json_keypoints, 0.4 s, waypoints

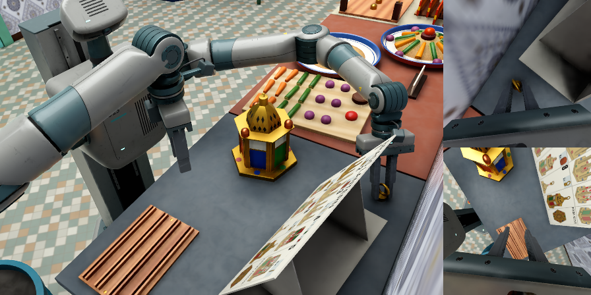R 454 -98 240, 0 0 -100, 88 -47 0, 42. L 780 277 11, 25 -23 -94, -68 -73 0, 24. Base. Camera 939 -449 794, -53 52 -67, 75 66 -8
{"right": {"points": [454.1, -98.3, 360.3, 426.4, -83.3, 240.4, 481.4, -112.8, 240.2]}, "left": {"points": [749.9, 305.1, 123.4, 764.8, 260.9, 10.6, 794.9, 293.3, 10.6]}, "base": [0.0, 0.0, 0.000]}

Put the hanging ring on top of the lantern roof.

{"right": {"points": [454.1, -98.3, 360.3, 426.4, -83.3, 240.4, 481.3, -112.9, 240.3]}, "left": {"points": [736.8, 312.7, 186.2, 760.2, 277.4, 73.5, 773.6, 292.2, 73.4]}, "base": [-0.1, 0.1, 0.000]}
